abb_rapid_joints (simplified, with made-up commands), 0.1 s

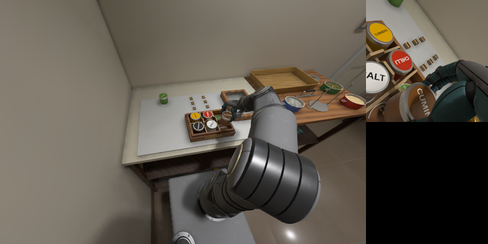R joints 46 -13 5 124 39 50 -70, 375 -146 135, 0 0 -100, 99 17 0, 50, tips 13 8 105, 20 70 105, 5 71 105. Torso joints 460. Base. Camera 14 145 587, 62 -11 -78, -18 -98 0
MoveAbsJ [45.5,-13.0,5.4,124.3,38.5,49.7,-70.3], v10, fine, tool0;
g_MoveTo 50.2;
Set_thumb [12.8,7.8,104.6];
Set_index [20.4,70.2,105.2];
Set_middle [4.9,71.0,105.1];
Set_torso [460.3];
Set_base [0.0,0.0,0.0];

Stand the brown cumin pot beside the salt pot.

MoveAbsJ [44.7,-11.2,4.8,127.5,41.0,45.7,-74.3], v150, fine, tool0;
g_MoveTo 35.6;
Set_thumb [13.7,25.6,102.5];
Set_index [19.4,60.7,104.3];
Set_middle [5.0,62.4,103.2];
Set_base [0.1,0.2,0.0];
